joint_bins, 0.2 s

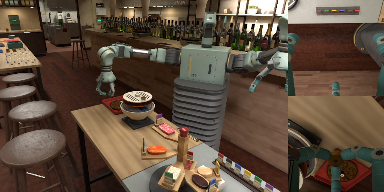R joints 108 71 -102 97 -122 115 -78, 451 -455 952, 0 0 -100, -40 -92 0, 21, tips 0 -19 131, 16 8 131, -16 9 131. L joints 127 44 -108 71 -119 135 -115, 527 363 1141, 0 0 -100, 0 -100 0, 142, tips 0 82 147, 71 -41 147, -71 -41 147. Torso joints 305. Base. Camera 1375 259 1411, -82 -43 -37, -46 89 0

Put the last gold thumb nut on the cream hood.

144 131 124 148 130 139 58 12 128 128 128 128 128 128 128 128 128 128 128 128 128 128 128 128 255 128 128 128 128 128 128 128 128 128 128 128 128 128
